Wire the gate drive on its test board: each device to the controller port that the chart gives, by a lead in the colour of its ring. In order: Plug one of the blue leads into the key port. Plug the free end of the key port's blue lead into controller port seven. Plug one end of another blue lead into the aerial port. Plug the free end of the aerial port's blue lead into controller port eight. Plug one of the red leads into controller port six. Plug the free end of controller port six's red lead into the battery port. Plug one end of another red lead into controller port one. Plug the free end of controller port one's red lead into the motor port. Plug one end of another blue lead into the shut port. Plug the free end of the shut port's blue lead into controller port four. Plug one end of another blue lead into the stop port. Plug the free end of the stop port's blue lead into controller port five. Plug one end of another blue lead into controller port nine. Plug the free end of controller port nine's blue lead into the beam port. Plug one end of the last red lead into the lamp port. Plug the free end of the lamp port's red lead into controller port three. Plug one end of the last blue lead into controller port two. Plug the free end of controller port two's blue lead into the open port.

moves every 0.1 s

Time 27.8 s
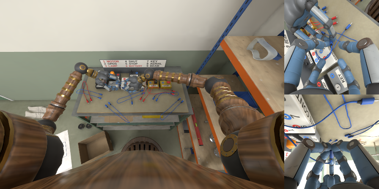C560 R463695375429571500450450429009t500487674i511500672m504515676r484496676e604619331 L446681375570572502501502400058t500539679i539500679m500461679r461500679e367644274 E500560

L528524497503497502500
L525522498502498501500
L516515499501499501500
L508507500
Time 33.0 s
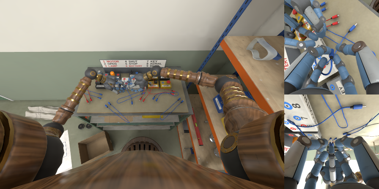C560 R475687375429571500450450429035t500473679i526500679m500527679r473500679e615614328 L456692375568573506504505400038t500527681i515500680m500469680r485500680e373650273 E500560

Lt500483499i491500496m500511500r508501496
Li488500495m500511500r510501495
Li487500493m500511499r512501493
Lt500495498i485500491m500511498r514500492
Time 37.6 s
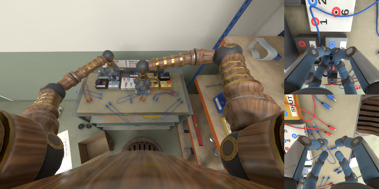C560 R500682360500600500429500429035t500473679i526500679m500527679r473500679e599582347 L433700407495600502571505430007t500512679i513499680m500486679r487499679e378620318 E500560

hold
hold
hold
L502504498
L502510498
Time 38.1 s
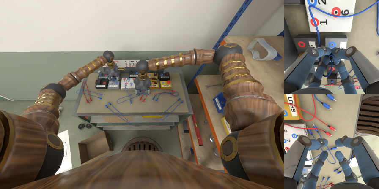C560 R500682360500600500429500429035t500473679i526500679m500527679r473500679e599582347 L433701407495600502571505430007t500512679i513499680m500486679r487499679e378620318 E500560

L502512498
L501510499
L501508499500500500500
L500506499
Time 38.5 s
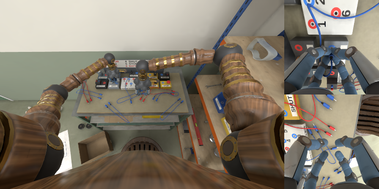C560 R500682360500600500429500429035t500473679i526500679m500527679r473500679e599582347 L434706407495600502571505430007t500512679i513499680m500486679r487499679e380623318 E500560

L500505499
L501504498
hold
hold
hold
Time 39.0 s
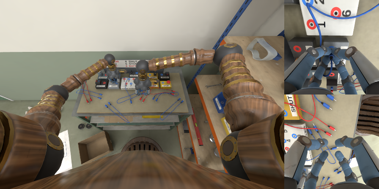C560 R500682360500600500429500429035t500473679i526500679m500527679r473500679e599582347 L434708407495600502571505430007t500512679i513499680m500486679r487499679e381623318 E500560

Lt500469478i456501464m500542466r543501465
L501501499t500467475i454501460m500544462r545501461
L501505499i453501460r546501461
L500509499
L500509499e505500504
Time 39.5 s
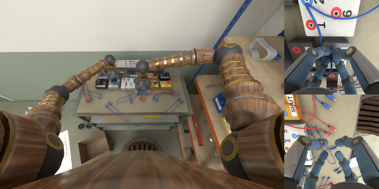C560 R500682360500600500429500429035t500473679i526500679m500527679r473500679e599582347 L434710407495600502571505430006t500512679i513499679m500486679r487499679e381624318 E500560

L500510499
L500511499
L500512499
hold
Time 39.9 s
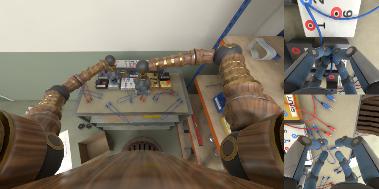C560 R500682361500600500429500429035t500473679i526500679m500527679r473500679e599582348 L433710408495600503571505430006t500512679i513499679m500486678r487499679e381624319 E500560

L500512499
hold
hold
L500506499
L500501499
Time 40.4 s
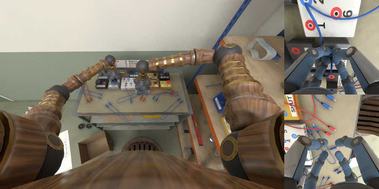C560 R500682361500600500429500429035t500473679i526500679m500527679r473500679e599582348 L433710408495600502571505430006t500512679i513499679m500486679r487499679e381624319 E500560

L501498499
L501497499
hold
hold
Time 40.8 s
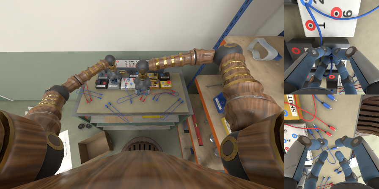C560 R500682360500600500429500429035t500473679i526500679m500527679r473500679e599582347 L434710407495600502571505430006t500512679i513499679m500486679r487499679e381624318 E500560

hold
hold
R496505498500505500500 L501498499t500468476i454501460m500543463r545501461
R489510497500511500500 L501499499t500481484i469501474m500530476r531501475
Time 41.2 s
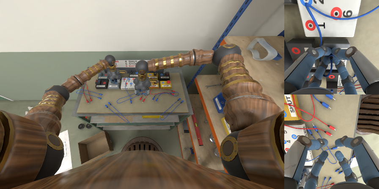C560 R498684360500600500426500433035t500473679i526500679m500527679r473500679e598583347 L434710407495600502571505430007t500512679i513499679m500486679r487499679e381624318 E500560

R483515497500520500500 Lt500506496i500501492m500500493r501501493
R478519497500530500500 Lt500522500i523501499m500478500r478501499
R476522496500537500500e475528501 Lt500527501i527500501m500473502r473500501
R476522495500541500500e475528499 L501495498i527500504m500472504r473500503
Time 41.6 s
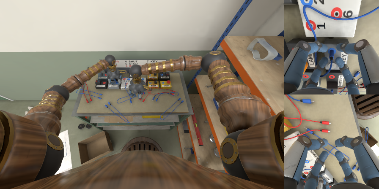C560 R489692359500600499403500474035t500473679i526500679m500527679r473500679e590592347 L434710407495600502571505430048t500536678i533500678m500468677r467500678e381624318 E500560

R476522496501543500500e476532496 L500493498t500508501i517500502m500479502r488500502
R476522497501543500500e476533494 L500486499i510501501m500486501r498500501
R476522496501540500500e476530494 L502467499500502498500i503501500e493487506
R477521496501534501500e477526494 L503449497500506494500t500499500i496500500m500496501e485482502
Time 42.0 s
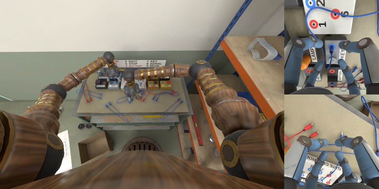C560 R478702358501600499407501535035t500473679i526500679m500527679r473500679e579606345 L434699407497600503569504428068t500539679i545500679m500451679r461500679e379621318 E500560

R481516496501524501500 L503445488500516484500i494500500m500506500e474489486
R487511497501515501500 L504452476502526473500m500509500e469503468
R494505498500507501500 L505467465505530468500m500509500e471520452
R499501499 L507481456508530467500e480532444
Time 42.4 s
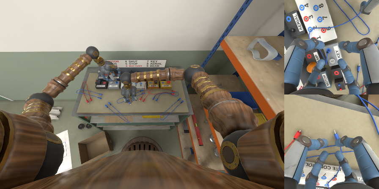C560 R473706357500600499415500553035t500473679i526500679m500527679r473500679e574612344 L438682395536593502536488407060t500539679i539500679m500459679r461500679e366622304 E500560

L510488451512528468500e490540439
L511488451514525469500e500541439
L510491459511518477500e505532455
L507494472506510487500
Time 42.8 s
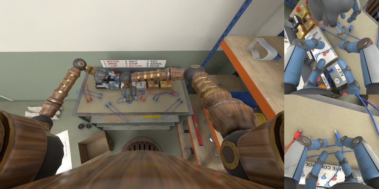C560 R473706358500600500415500553035t500473679i526500679m500527679r473500679e574612344 L442677378568573501503499400058t500539679i539500679m500461679r461500679e364638279 E500560

L504497486502504494500
L503499495
L502500498500501499500
hold
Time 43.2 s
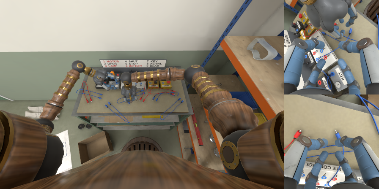C560 R473706358500600499415500553035t500473679i526500679m500527679r473500679e574612344 L443676375571571500500500400058t500539679i539500679m500461679r461500679e365641275 E500560

hold
R501499498
hold
R504495498 L501505499
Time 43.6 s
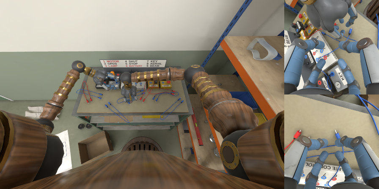C560 R473706358500600500415500553035t500473679i526500679m500527679r473500679e574612344 L443677375571571500500500400058t500539679i539500679m500461679r461500679e365641275 E500560

R509487496 L501517499
R518473493 L501520499
R530454488e532478503 L501511498
R534449487 L501502498
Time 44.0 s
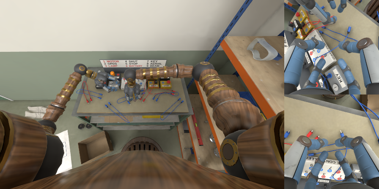C560 R482691354499600500415499553035t500473679i526500679m500527679r473500679e584607344 L443683375571570500500500400058t500539679i539500679m500461679r461500679e367643274 E500560

R526461489500500499500
R515479493
R505491497
hold
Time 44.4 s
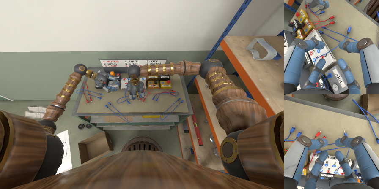C560 R487684352500600500415500553035t500473679i526500679m500527679r473500679e591602345 L442683375571571500500500400058t500539679i539500679m500461679r461500679e366643274 E500560

hold
hold
R502499498
hold
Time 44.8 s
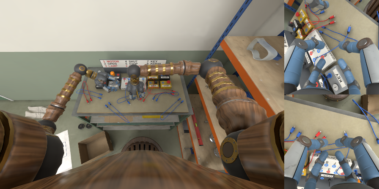C560 R487684352500600500415500553035t500473679i526500679m500527679r473500679e591602345 L442683375571571500500500400058t500539679i539500679m500461679r461500679e367643274 E500560

R502499498 L502498498
hold
hold
B500501500
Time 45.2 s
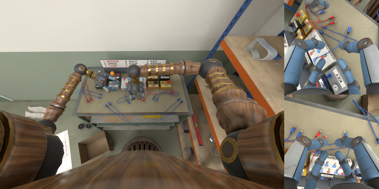C560 R488683352500600500415500553035t500473679i526500679m500527679r473500679e591602345 L443683375571571500500500400058t500539679i539500679m500461679r461500679e367643274 E500560

B500508501
L501499499 B499520501
B498532501
B498537502
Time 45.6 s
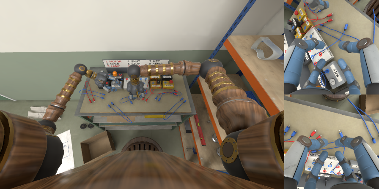C560 R486683352500600500415500553035t500473679i526500679m500527679r473500679e591602345 L442683375570571500500500400058t500539679i539500679m500461679r461500679e366643274 E500560

B499535502
B499525502
hold
hold
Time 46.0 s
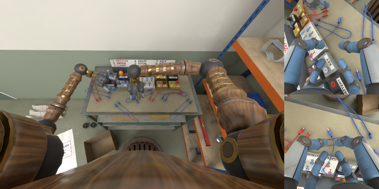C560 R490684352501600500415501553035t500473679i526500679m500527679r473500679e595602345 L445683375571570500500500400058t500539679i539500679m500461679r461500679e371643274 E500560

R510499499
hold
hold
hold
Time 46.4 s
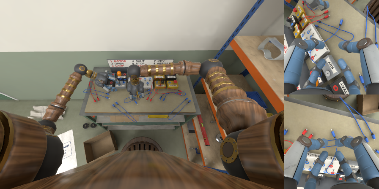C560 R487683352500600500415500553035t500473679i526500679m500527679r473500679e589602345 L442683375570571500500500400058t500539679i539500679m500461679r461500679e365643274 E500560

hold
hold
hold
hold
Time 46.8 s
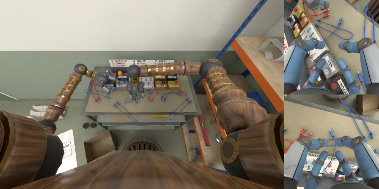C560 R488684352500600500415500553035t500473679i526500679m500527679r473500679e591602345 L443683375571571500500500400058t500539679i539500679m500461679r461500679e367643274 E500560

R502508500500497500500 L516472501
R499519502500491500500 L526450504
R498537506500479500500 L520463502
R497550508500470501500e489510499 L508487500e498494509
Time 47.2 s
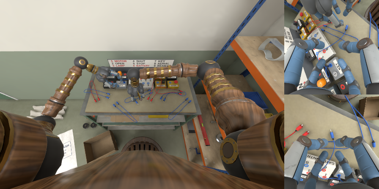C560 R487696354500600499406501533035t500473679i526500679m500527679r473500679e589604344 L450669376570571500500500400058t500539679i539500679m500461679r461500679e365640280 E500560

R498543506500476501500e490509499
R500526503501487501500e494506499
R501512500501494501500 L502499498
hold
